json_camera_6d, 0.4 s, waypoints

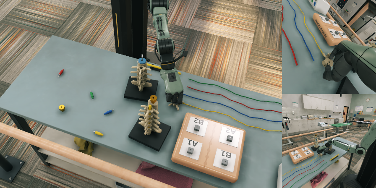R 158 21 1324, 0 62 79, 26 76 -60, 16, tips 22 31 129, 23 79 131, 8 52 90, -13 48 80. Base. Camera 1097, 1 -59 -81
{"arm": {"position": [0.158, 0.021, 1.324], "rotation": [0.966, -0.203, 0.159, 0.258, 0.759, -0.598], "gripper": 0.016, "thumb": [0.022, 0.031, 0.129], "index": [0.023, 0.079, 0.131], "middle": [0.008, 0.052, 0.090], "ring": [-0.013, 0.048, 0.080]}, "base": [0.000, 0.000, 0.000]}

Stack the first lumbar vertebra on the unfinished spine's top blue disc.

{"arm": {"position": [0.158, 0.021, 1.324], "rotation": [0.966, -0.203, 0.159, 0.258, 0.759, -0.598], "gripper": 0.011, "thumb": [0.022, 0.035, 0.129], "index": [0.023, 0.074, 0.131], "middle": [0.008, 0.052, 0.089], "ring": [-0.013, 0.048, 0.080]}, "base": [0.000, 0.000, 0.000]}
